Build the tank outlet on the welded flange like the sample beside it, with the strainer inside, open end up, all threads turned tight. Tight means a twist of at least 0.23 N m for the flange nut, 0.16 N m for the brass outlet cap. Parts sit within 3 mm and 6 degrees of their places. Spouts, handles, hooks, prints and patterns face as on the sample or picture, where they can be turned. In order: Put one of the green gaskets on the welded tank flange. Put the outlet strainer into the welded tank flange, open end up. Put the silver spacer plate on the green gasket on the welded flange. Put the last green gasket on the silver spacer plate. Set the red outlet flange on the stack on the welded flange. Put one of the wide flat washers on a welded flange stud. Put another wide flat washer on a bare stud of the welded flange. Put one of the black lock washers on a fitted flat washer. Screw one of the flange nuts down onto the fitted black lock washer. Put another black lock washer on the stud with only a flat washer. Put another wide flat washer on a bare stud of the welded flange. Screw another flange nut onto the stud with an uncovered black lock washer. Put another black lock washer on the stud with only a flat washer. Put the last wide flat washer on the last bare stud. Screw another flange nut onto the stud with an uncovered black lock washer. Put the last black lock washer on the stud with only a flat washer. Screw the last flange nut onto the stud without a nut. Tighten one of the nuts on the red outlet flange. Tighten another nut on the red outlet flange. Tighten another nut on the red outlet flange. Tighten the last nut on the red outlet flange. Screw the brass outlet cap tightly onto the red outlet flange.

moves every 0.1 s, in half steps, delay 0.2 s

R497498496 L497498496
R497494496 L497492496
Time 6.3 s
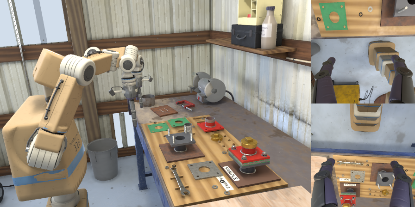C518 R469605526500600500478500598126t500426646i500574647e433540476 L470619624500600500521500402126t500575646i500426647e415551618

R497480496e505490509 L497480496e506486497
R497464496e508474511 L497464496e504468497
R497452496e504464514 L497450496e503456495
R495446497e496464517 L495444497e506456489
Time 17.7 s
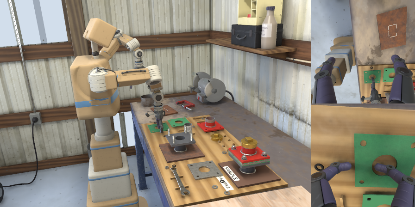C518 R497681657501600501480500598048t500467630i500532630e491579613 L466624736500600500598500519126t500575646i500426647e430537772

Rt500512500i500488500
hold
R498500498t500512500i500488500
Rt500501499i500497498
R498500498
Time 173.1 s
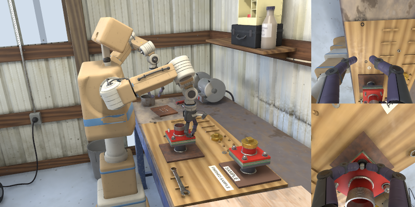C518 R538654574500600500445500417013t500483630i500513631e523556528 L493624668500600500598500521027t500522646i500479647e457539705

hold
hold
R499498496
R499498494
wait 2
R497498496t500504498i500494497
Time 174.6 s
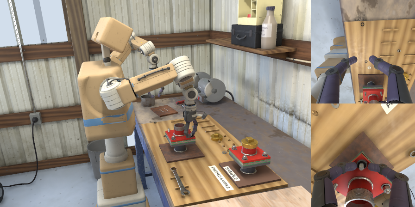C518 R538654574500600500445500417025t500478630i500520631e523556528 L493624668500600500598500521027t500522646i500479647e457539705

hold
R497494496
R497478496
R498458498
R498440498
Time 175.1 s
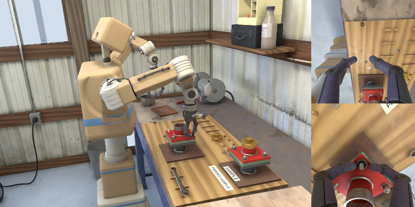C518 R538653574500600500445501416027t500477630i500521631e523555528 L493625668500600500598500521027t500522646i500479647e457539705

R497434496
R497446496e486464500
R497464496
R498480498
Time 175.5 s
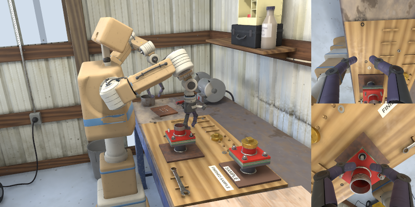C518 R538641574501600501445501416027t500477630i500521631e521547526 L493624668500600500598500521027t500522646i500479647e457539705

R500492498
hold
R497498496
B500500501
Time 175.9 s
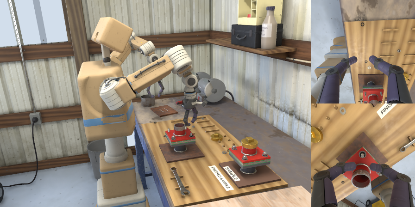C518 R538638574500600500445500416027t500477630i500521631e520545526 L493625668500600500598500521027t500522646i500479647e457539705

B500500508
B501500520
B503500535
B503500548
B504500559
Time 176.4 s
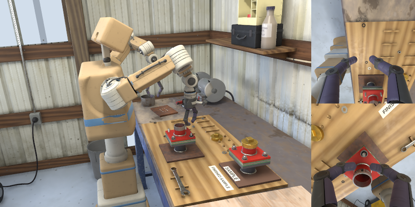C518 R538638578500600500448501414027t500477630i500521631e523545531 L490624670500600500597500525027t500522646i500479647e450539706

B504500567
B504501573
B504501573
B505500572
